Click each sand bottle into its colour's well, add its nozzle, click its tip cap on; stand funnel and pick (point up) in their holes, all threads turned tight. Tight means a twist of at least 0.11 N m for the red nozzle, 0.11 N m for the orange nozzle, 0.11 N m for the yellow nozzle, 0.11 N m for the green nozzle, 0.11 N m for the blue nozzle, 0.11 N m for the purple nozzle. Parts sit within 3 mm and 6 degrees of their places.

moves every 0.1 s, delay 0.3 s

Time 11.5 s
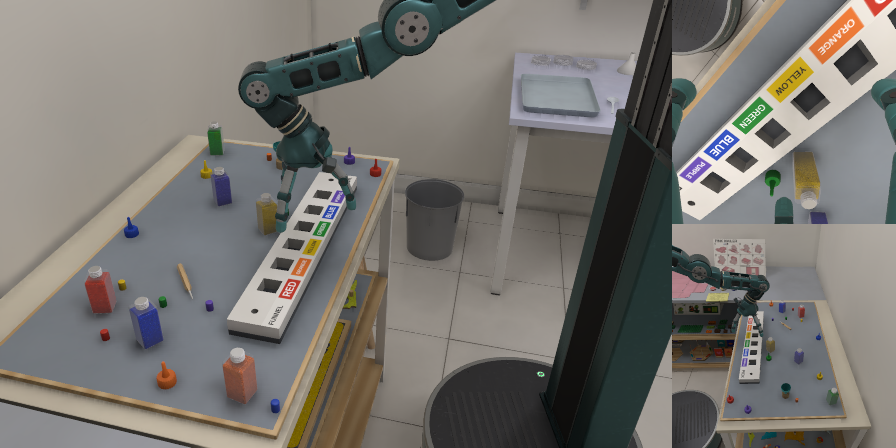C532 R486645498500600500400500499148t500416653i573542653m427542653e530562500

hold
R493498500500500503500t500506500i495497500m505497500
R483494499500500508500t500512500i490494500m510494500
R476490499500500511500t500511500i490494500m510494500
R475488499499500512500t500509500i491495500m509495500
R474487499499500513500t500506500i491495500m509495500
R476486499500501513500t500505500i491495500m509495500
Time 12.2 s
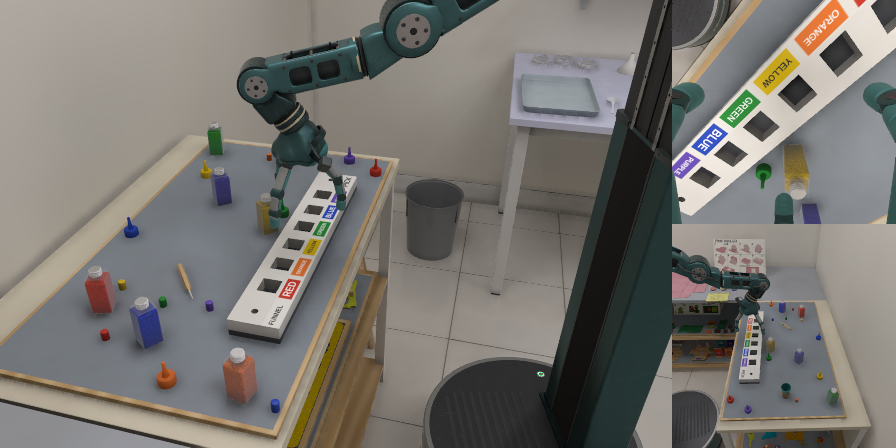C532 R480643498491600500400491499130t500426653i564537653m436537653e531564500

R476484499500501513500t500505500i491495500m509495500
R478483499500500513500t500507500i491495500m509495500
R484487500499500510500t500508500i491495500m509495500
R492493500t500508500i490494500m510494500
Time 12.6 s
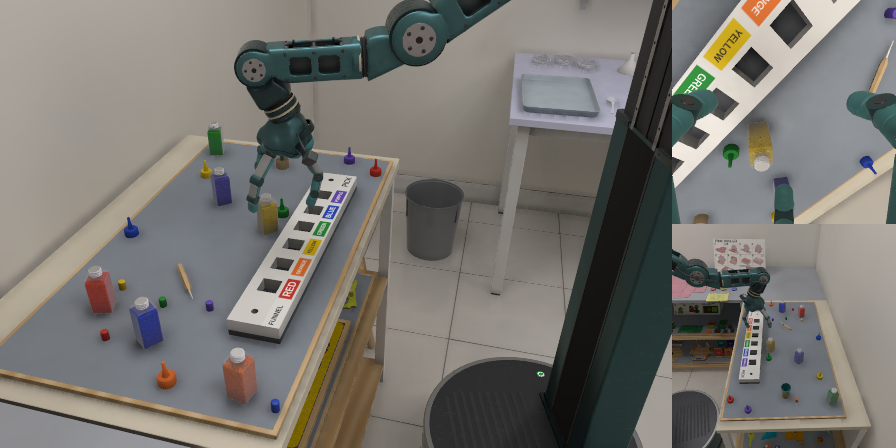C532 R470637497473596499404473500110t500434653i553531653m447531653e533567500

R498498500500500501500t500508500i490494500m510494500
Rt500508500i490494500m510494500
Rt500508500i490494500m510494500
Rt500509500i495497500m505497500 B501500500
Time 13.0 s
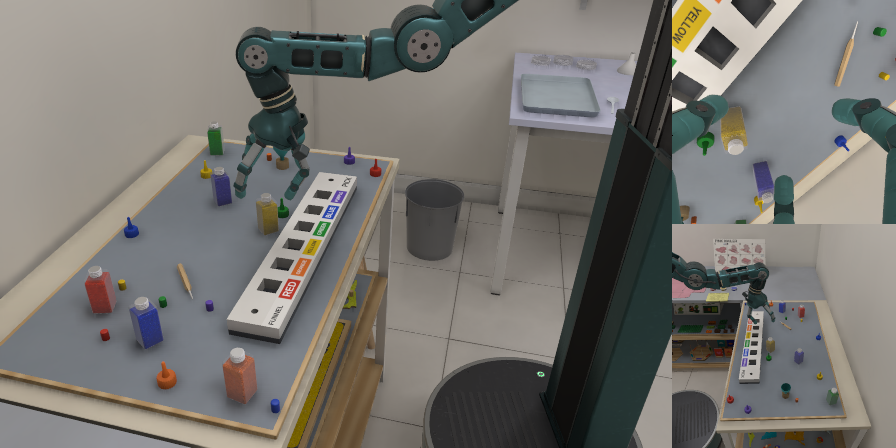C532 R465633497465594499406465500086t500444653i542524653m458524653e535569500

Rt500512500i495497500m505497500 B510500500
Rt500512500i496498500m504498500 B525500500
Rt500505499i492495498m508495498 B541500500
Rt500518494i475486490m525486490 B552500500
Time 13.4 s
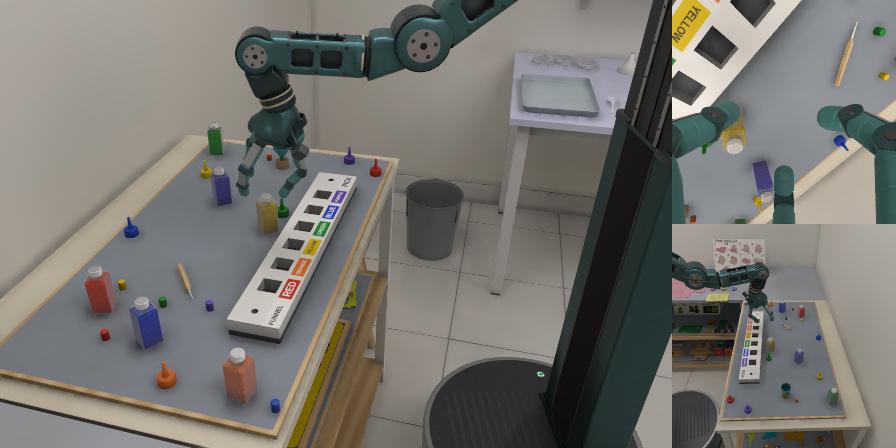C532 R465633497465594499406465500066t500455653i534520653m466520653e534569500

Rt500504499i496498499m504498499 B557500500
Rt500500501i506504502m494504502 B554500500
Rt500494503 B546500499
B531500499
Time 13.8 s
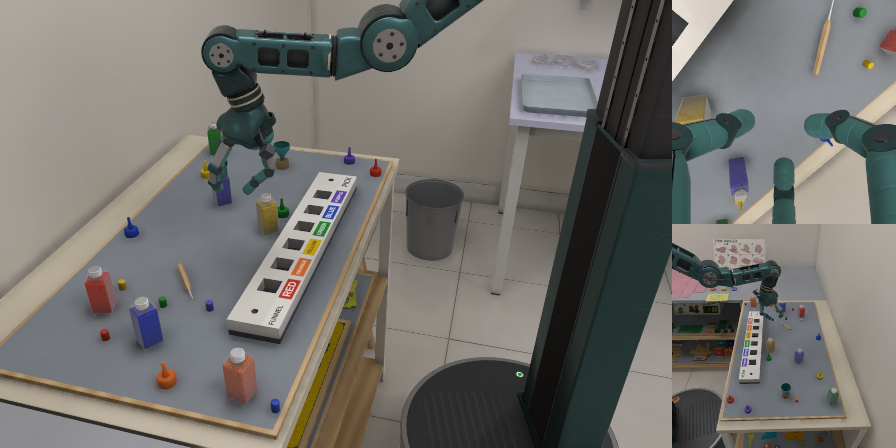C532 R444633497465594499406465500030t500471650i517510648m483510648e514569500

B515500500
hold
hold
hold
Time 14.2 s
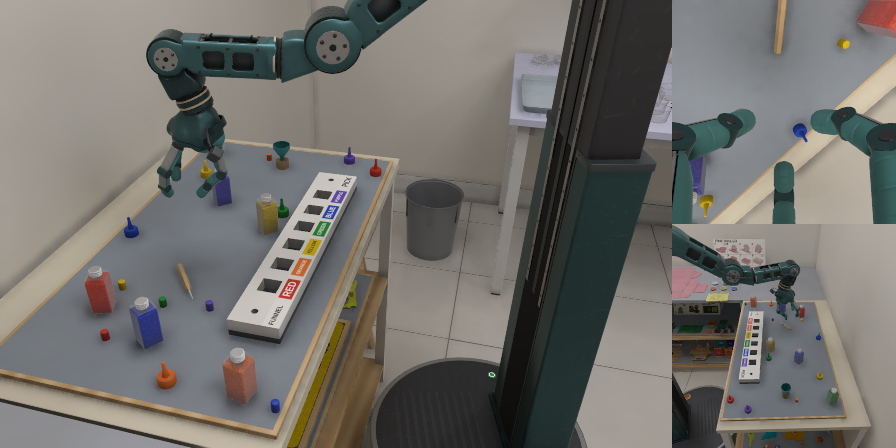C532 R429634497465594499406465500053t500465653i530517652m470517652e500569500

hold
hold
hold
hold
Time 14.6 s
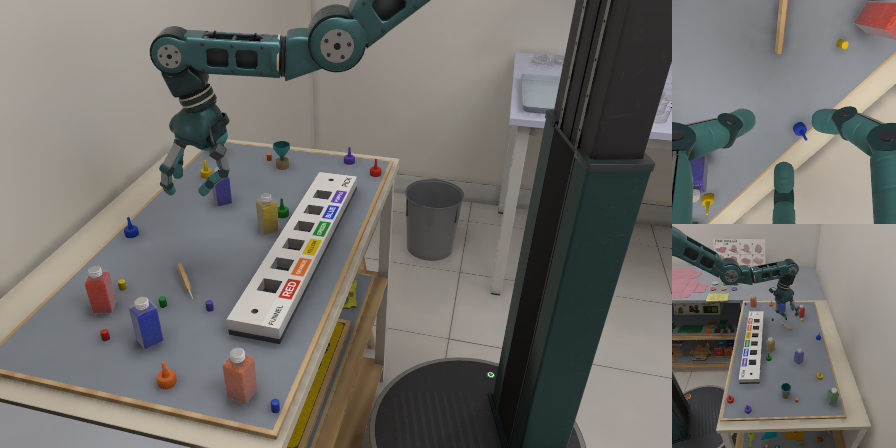C532 R431633497465594499406465500053t500464653i530517652m470517652e500569500

hold
R494496502502507503500
R484492504504515507500
R473486506505526511500
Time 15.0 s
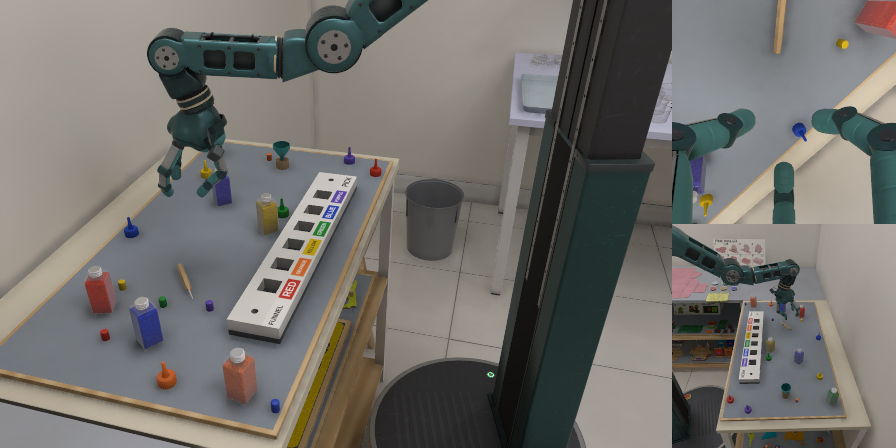C532 R431633497465594499406465500053t500464653i530517652m470517652e500569500

R467481508505536515500
R468476507503542517500
R473475505501544517500
R478475500497544516500
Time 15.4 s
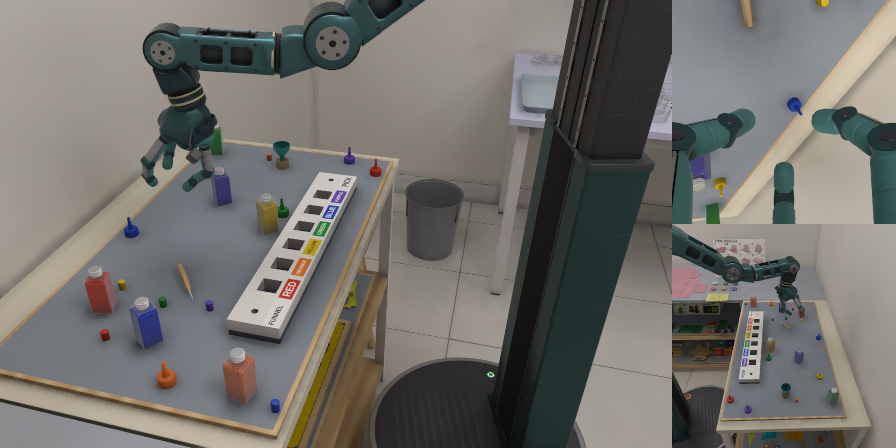C532 R421628500455587519417451528053t500464653i530517652m470517652e498566498

R483476497494544515500
R487478492490544514500
R489480487487543513500
R492482481484542512500
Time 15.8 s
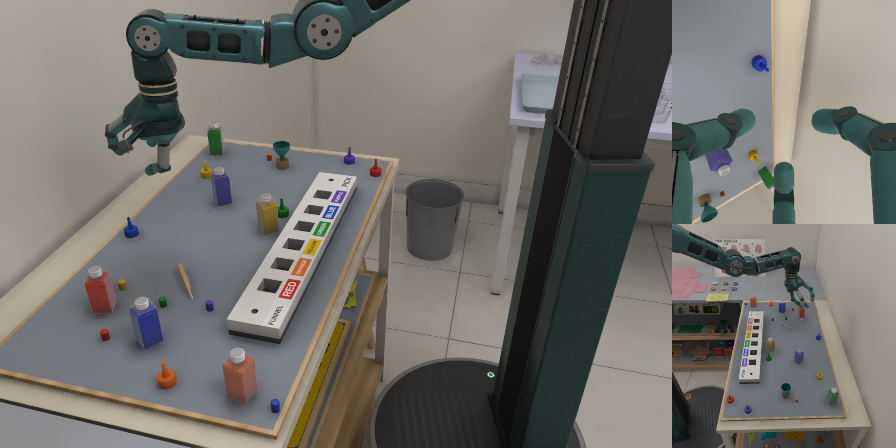C532 R411617501457578545461439569053t500464653i530517652m470517652e495561494

R493483475481542511500
R494484469478540510500
R493484464476539509500
R492483458473538507500
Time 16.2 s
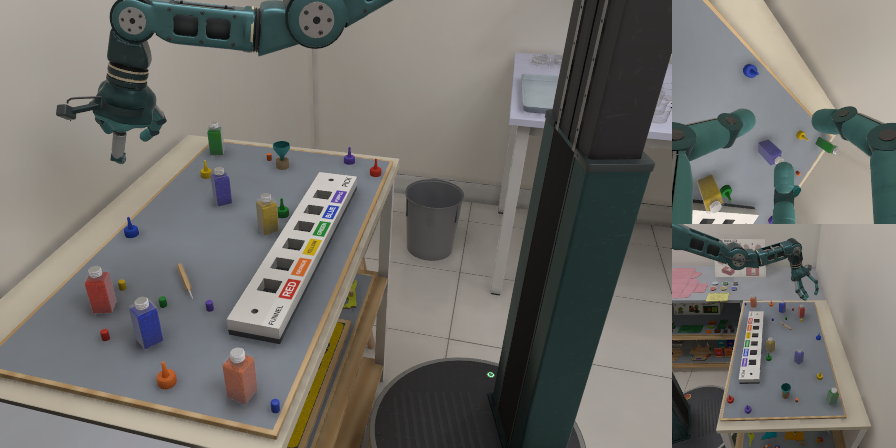C532 R408610494473583550520454587053t500464653i530517652m470517652e492555491

R490481453470536506500
R488478449468534506500
R488478449468530505500
R490480459474523503500
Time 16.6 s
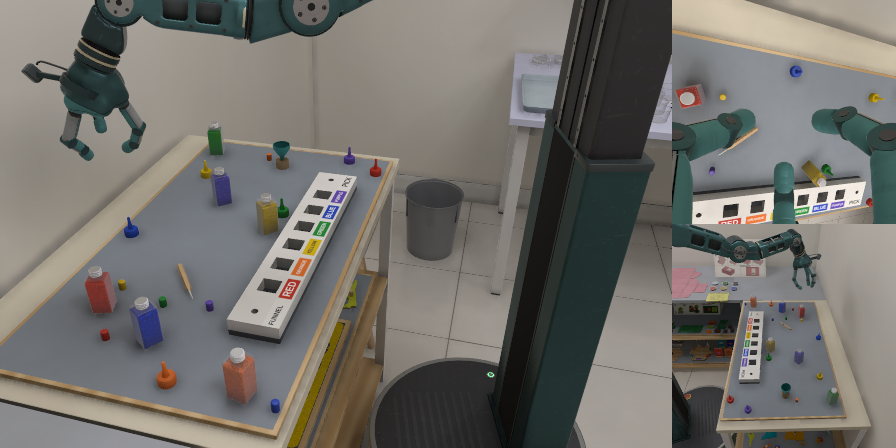C532 R404603477485595527568490572053t500464653i530517652m470517652e490549487

R493486472482515502500
R496492485490507501500
hold
hold
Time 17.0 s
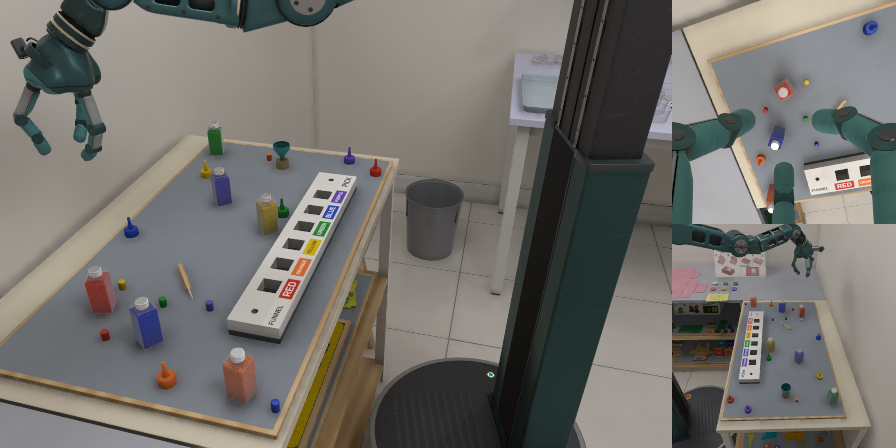C532 R400595459485599496588516544053t500464653i530517652m470517652e489546484

R500500501
hold
R500502500
R500508500e500508500
R500514500e500515500
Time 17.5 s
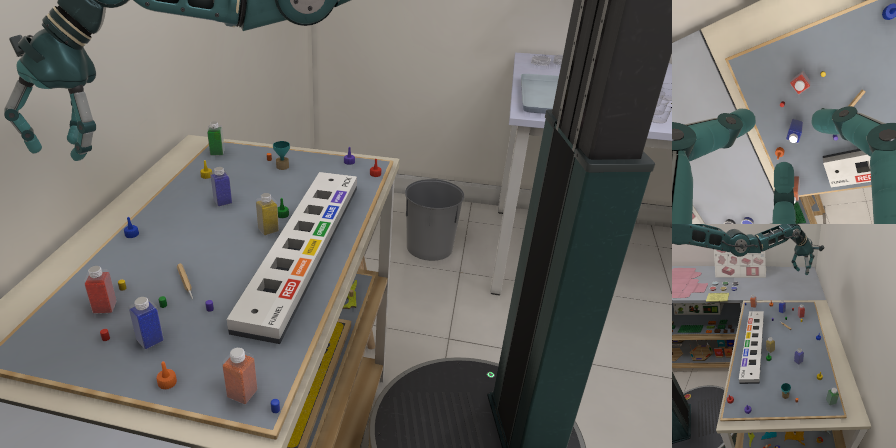C532 R400594457484598493589517542053t500465653i530517652m470517652e489546484

R500519500e500521500
R500522500e500523500
R500527500e501525500
R500529500e501525500
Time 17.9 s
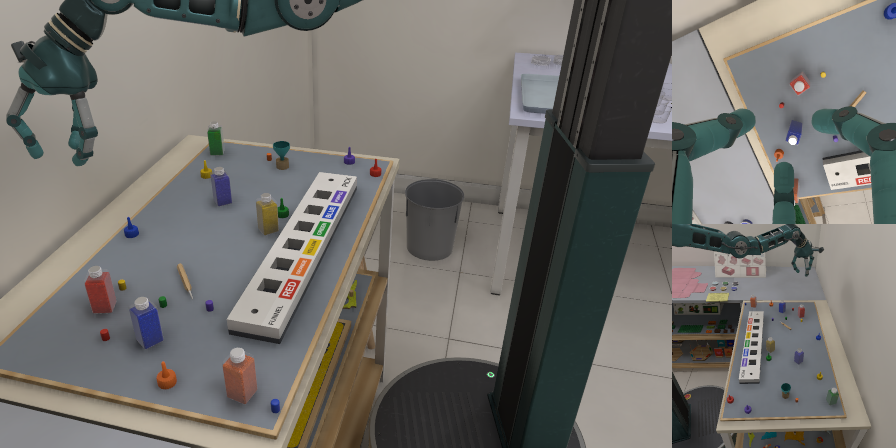C532 R400598457484598493589517542053t500465653i530517652m470517652e489551484

R500528500e500524500
R500525500e500524500
R500522500e500524500
R500523500e500524500
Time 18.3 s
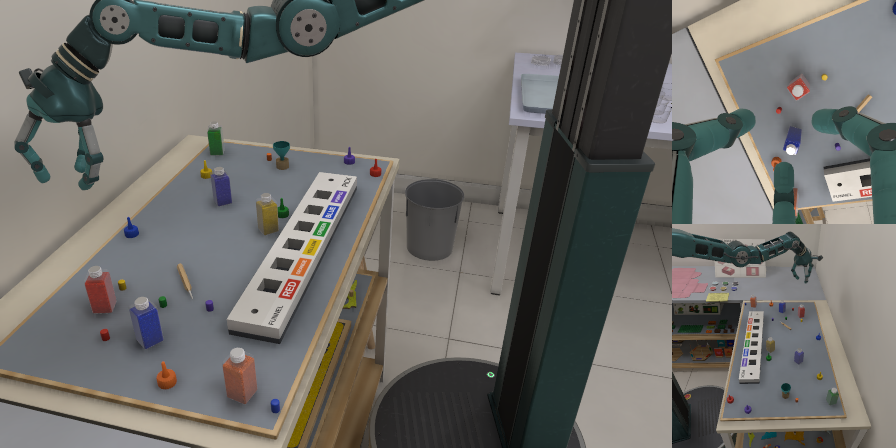C532 R400610457484599493589517542053t500465653i530517652m470517652e489561484

R500524500e500524500
R500524500e500524500
R500523500e500524500
R500524500e500524500
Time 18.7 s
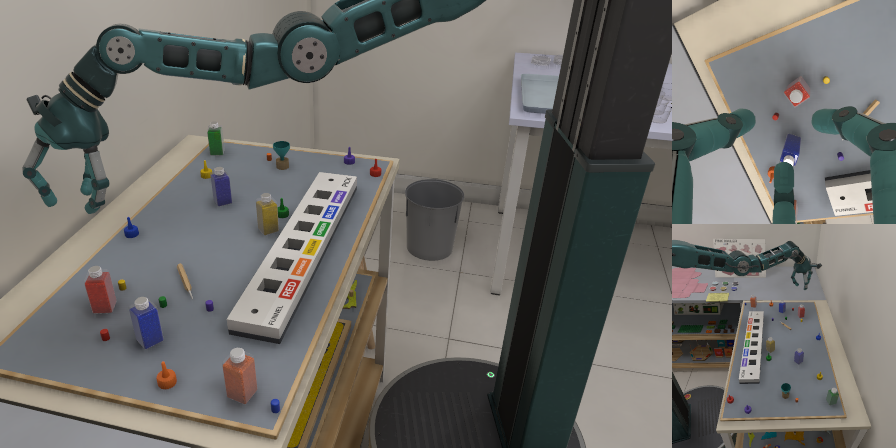C532 R400620457484598493589517542053t500465653i530517652m470517652e489571484

R500523500e500523500
R500523500e500523500
R500522500e500523500
R500523500e500523500
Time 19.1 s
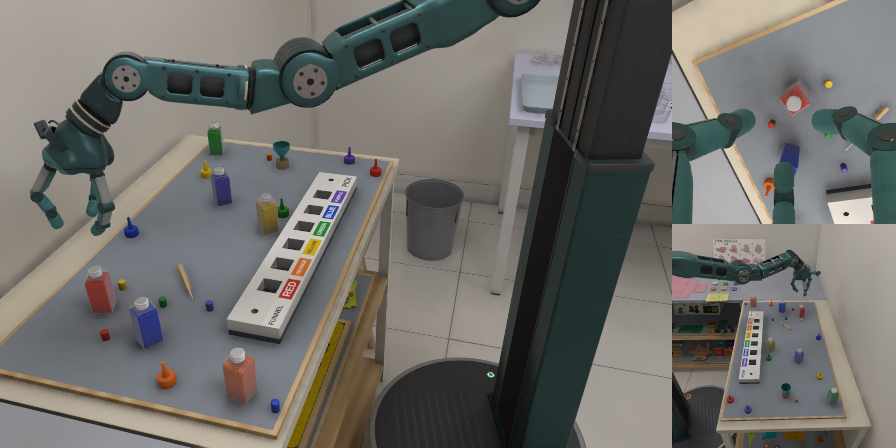C532 R400630457484598493589517542053t500465653i530517652m470517652e489581484

R500522500e500523500
R500522500e500523500
R500519500e500523500
R500515500e500521500
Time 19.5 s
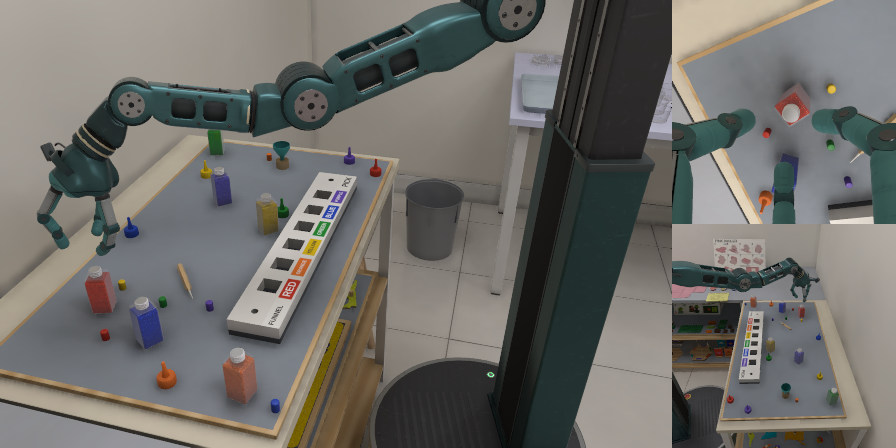C532 R400640457484599493589517542053t500465653i530517652m470517652e489590484

R500509500e500513500
R500504500
hold
hold
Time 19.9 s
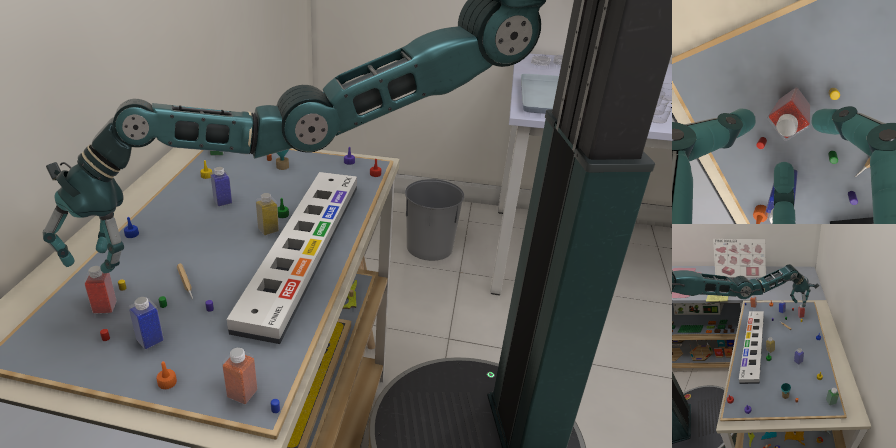C532 R400647457484598493589517542053t500465653i530517652m470517652e489599484

hold
R501503501500508500500t500501500
R500503501500510500500t500506498i493496498m507496498
R500502500t500502500i499499500m501499500
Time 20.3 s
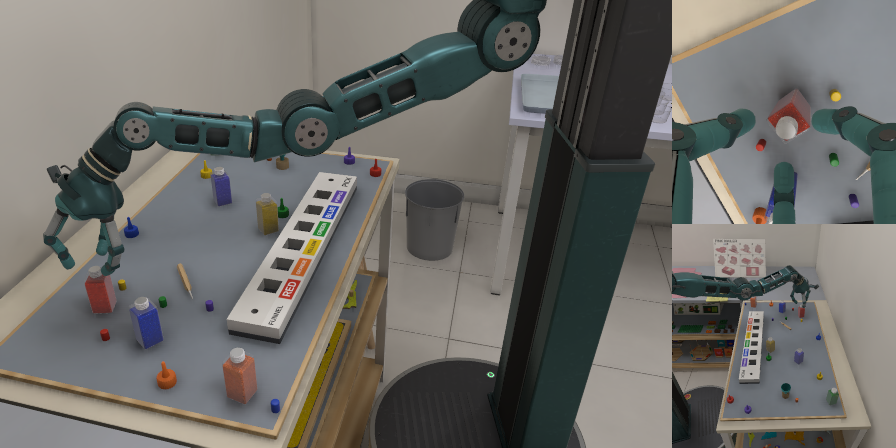C532 R400647457484598493589517542053t500465653i530517652m470517652e489598484

Rt500507498i491495497m509495497
Rt500498501i502501501m498501501
Rt500498501
R500499500500499500500t500495501i506503501m494503501
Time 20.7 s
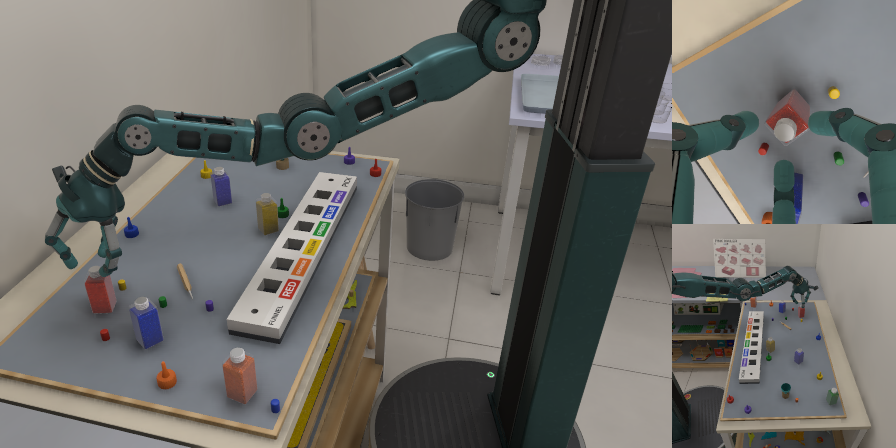C532 R400648457484598494592517534046t500468652i527516652m473516652e489599483

R500494499500494500500
R500488499500488499500t500498500
R499485499500484500500i501501500m499501500
R499485498500484501500
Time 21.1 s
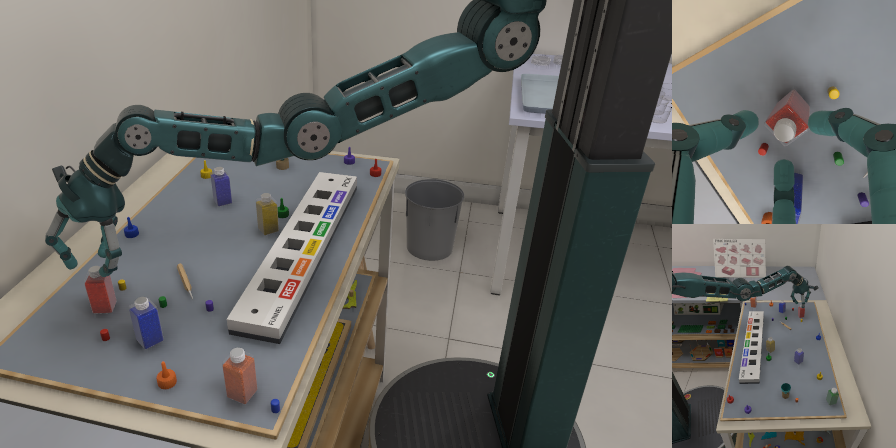C532 R400647457484598494592517535050t500466652i529517652m471517652e489599483

R499490498500490500500
hold
hold
R501501501499500500500
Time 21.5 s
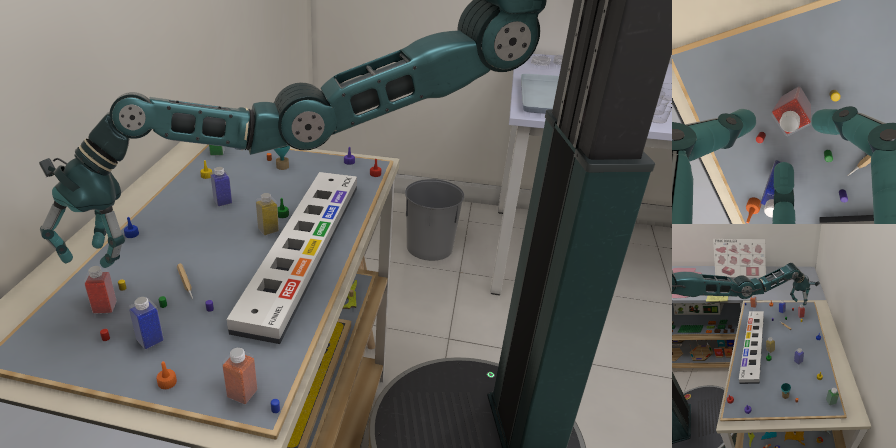C532 R399641456485598491583518554053t500465652i530517652m470517652e487594485

R500500501
hold
hold
R501501499
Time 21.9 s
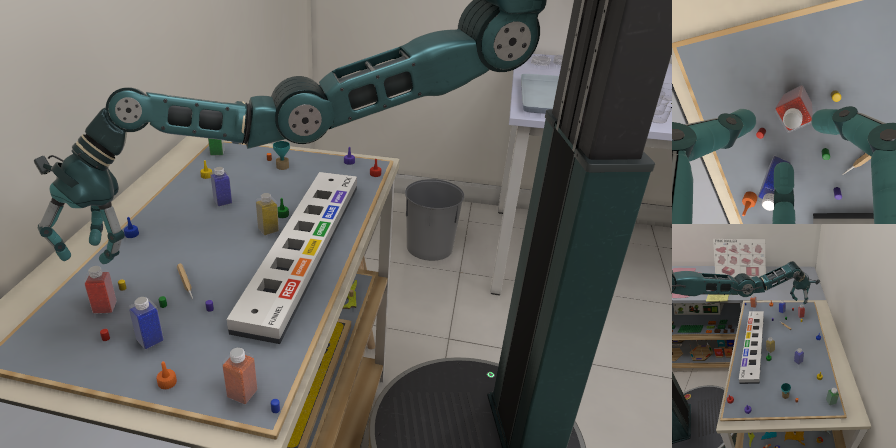C532 R399641456486598490582517554053t500465652i530517652m470517652e487594485

R501505499e501507499
R500512500e501514500
R500517500e500518500
R499515500e500515500
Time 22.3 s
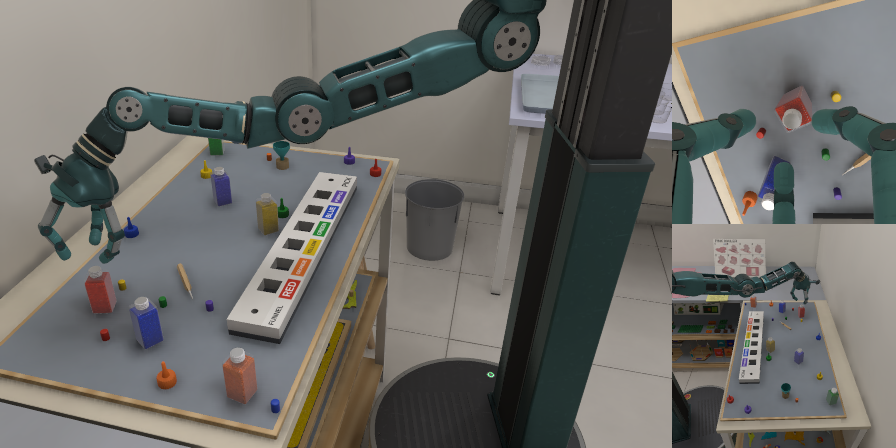C532 R399641456486598490582518554053t500465652i530517652m470517652e487594485

R500508500e500508500
hold
hold
hold
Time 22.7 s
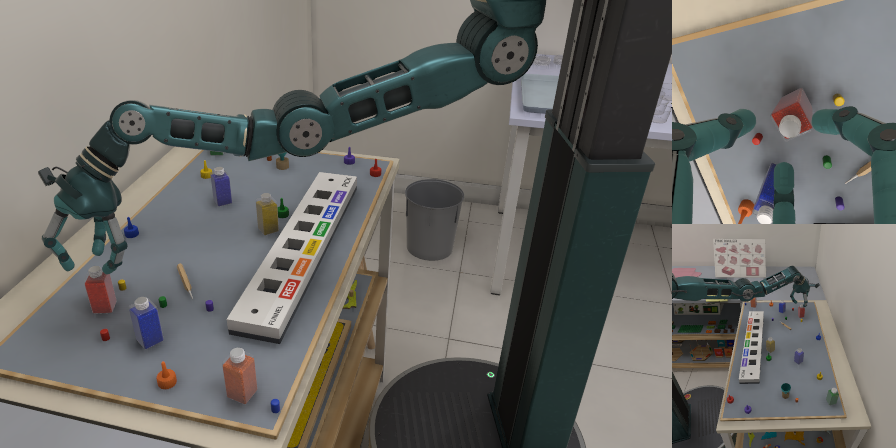C532 R399647456486598490582517554053t500465652i530517652m470517652e487600485

hold
R500514500t500502500i499499500m501499500
R500526499501501500500t500504499i496498499m504498499
R501526499t500512496i486492495m514492495
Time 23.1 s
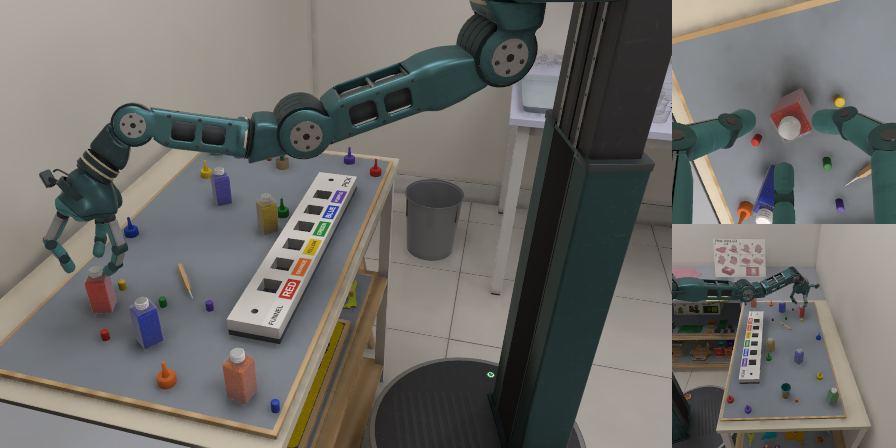C532 R400647456486598490582517554053t500465652i530517652m470517652e487600485

R500514500t500503499i497498499m503498499
R500506501t500497501i503502502m497502502
Rt500494502i506504503m494504503
R499502500
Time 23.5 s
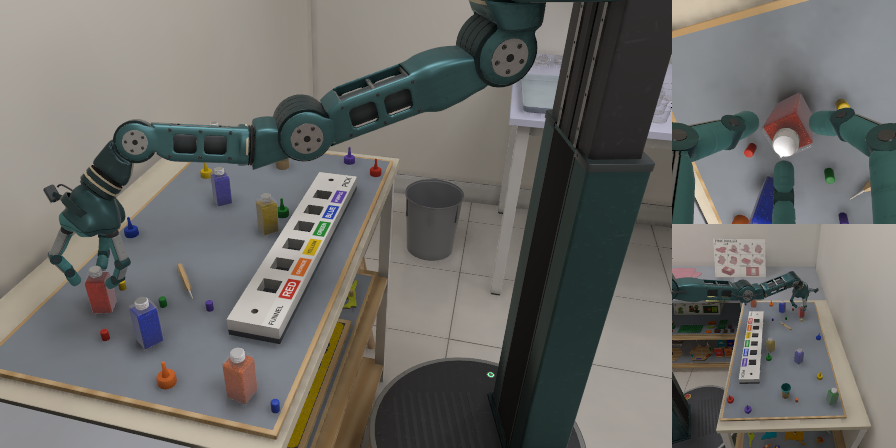C532 R400656456486599491583517554038t500472651i524514650m477514650e487601485

Rt500499501
hold
Ri499500500
hold
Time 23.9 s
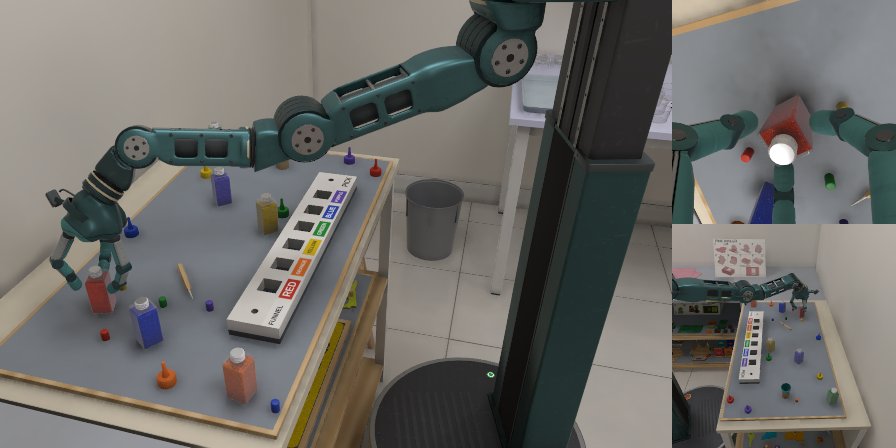C532 R400657456486599491583517554050t500466652i529517653m471517653e487601485

R500500500t500506500i495497500m505497500
R500501500
Rt500506500i495497500m505497500
Rt500506500i495497500m505497500
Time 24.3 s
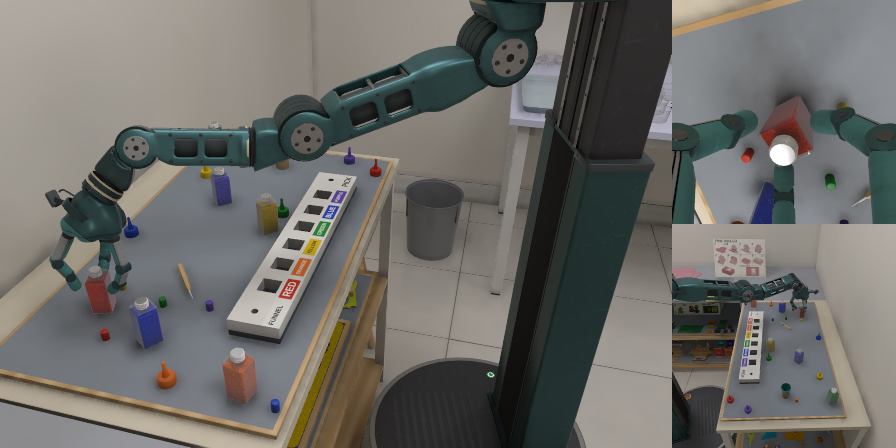C532 R399657456486599491583517554048t500468653i528516653m471517653e487601485

Rt500501500i495497500m501500500
Rt500506498i494497498m506496498
R500495500t500516493i482489491m519489491
R500485500t500525487i472484482m530483482
R500482500t500520491i477487487m525486486
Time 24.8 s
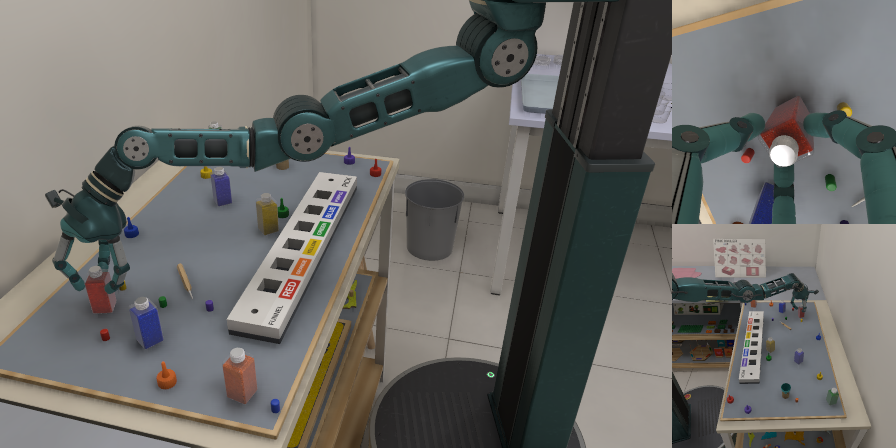C532 R400657456486599491583517554039t500473653i523513653m475514653e487601485

R501488500
Rt500521490i475486485m527484484
Rt500523489i473484483m530483482
Rt500526487i470483480m532481479
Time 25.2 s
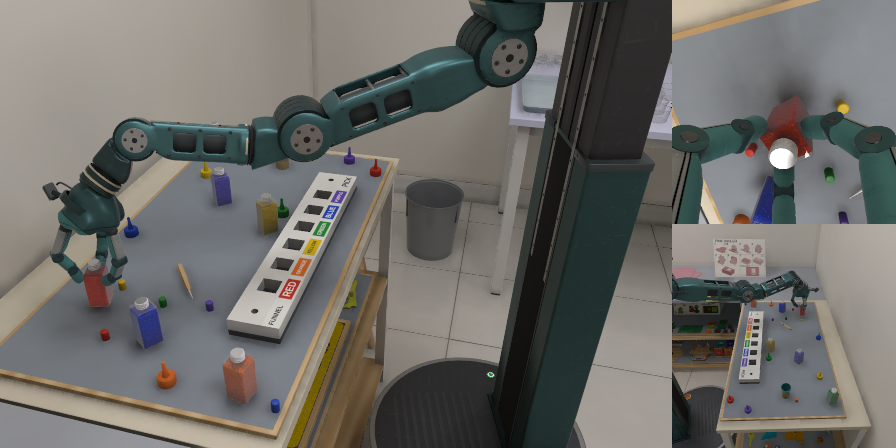C532 R400652456486599491583517554034t500475652i521512652m477513652e487601485

R500498500
R500493500e500495500
R500487500e500488500
R500481500e500482500
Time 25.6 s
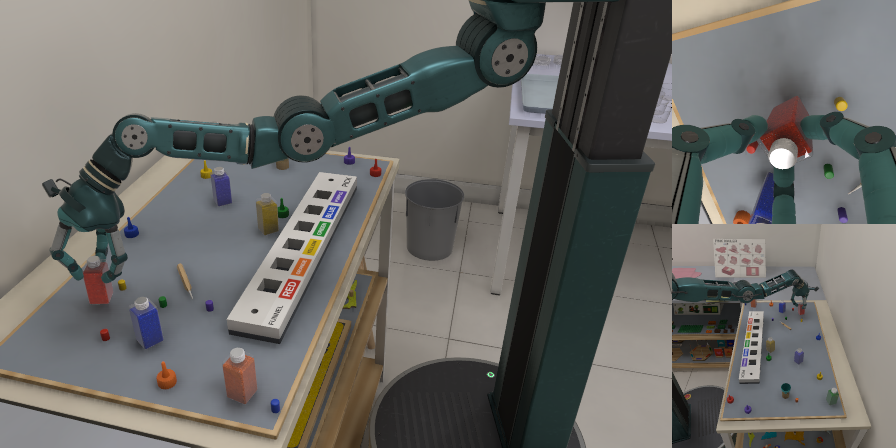C532 R400652456486599491583517554033t500476652i521512651m477513652e487601485

R500477500e500480500
R500476500e500481500
R500479500e500483500
R500483500e501484501
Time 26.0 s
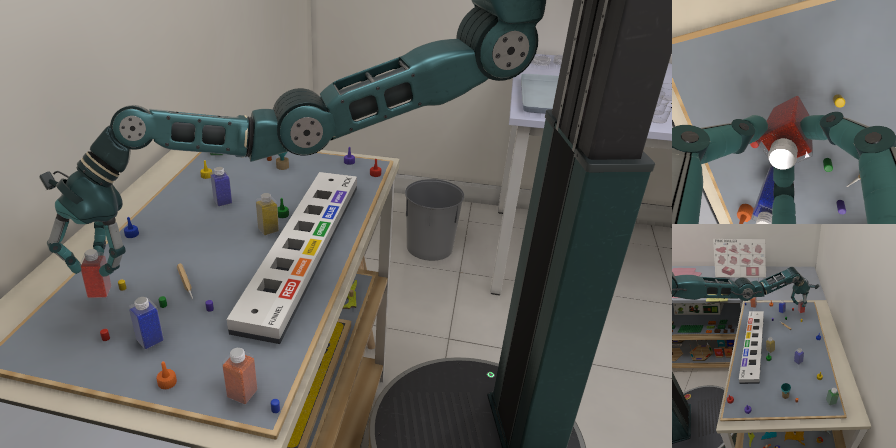C532 R400646456486599491583517554033t500476652i521512651m477513652e487595485

R500484500e501484501
R500484500e501484501
R501485501e501484501
R500480501e501481501
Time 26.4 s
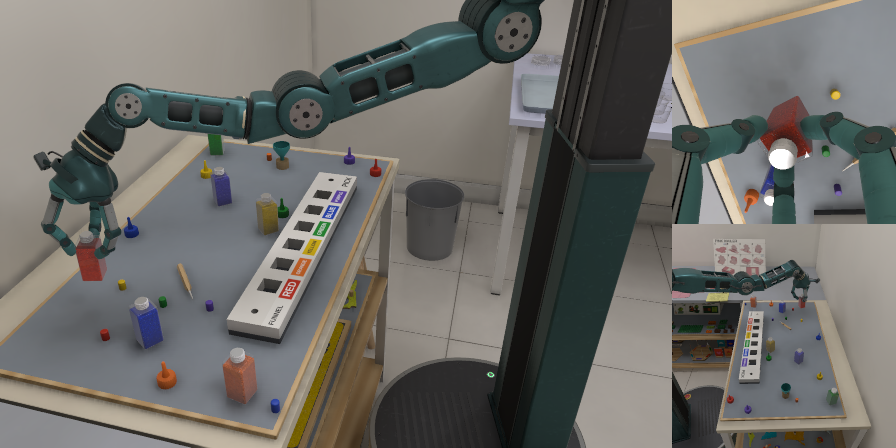C532 R400638456486599491583517554033t500476652i521512651m477513652e487588485

R500480500e500481500
R500482500e500482500
R501484500e501483500
R500480500e501481500
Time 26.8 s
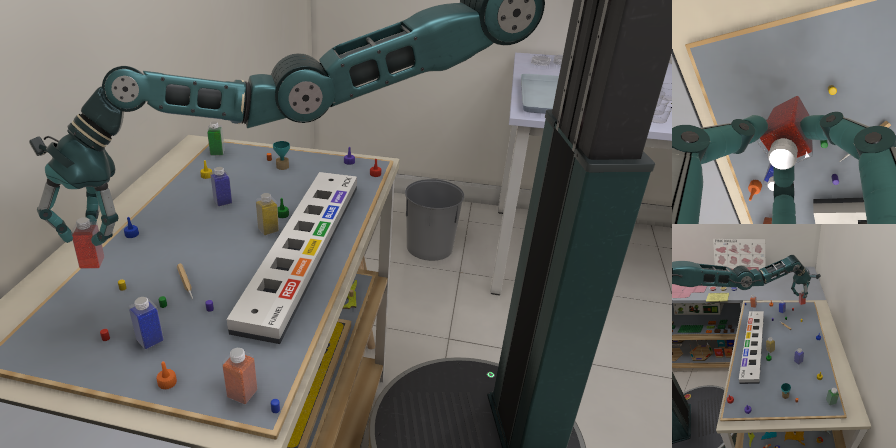C532 R399630456485599491583517554033t500476652i521512651m477513652e487581485

R500480500e500481500
R500481500e500482500
R500483500e500483500
R500483500e501484500
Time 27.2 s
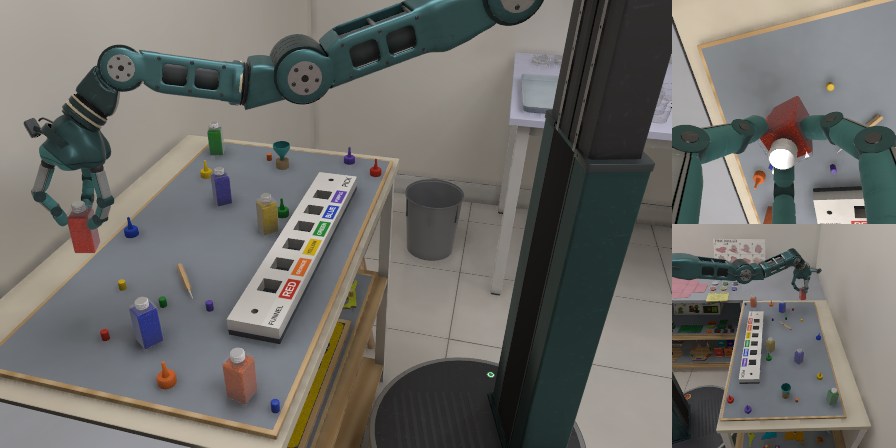C532 R400623456486599491583517554033t500476652i521512651m477513652e487573485

R500483500e501484500
R500483500e501484501
R501485500e501484501
R501484500e501482501
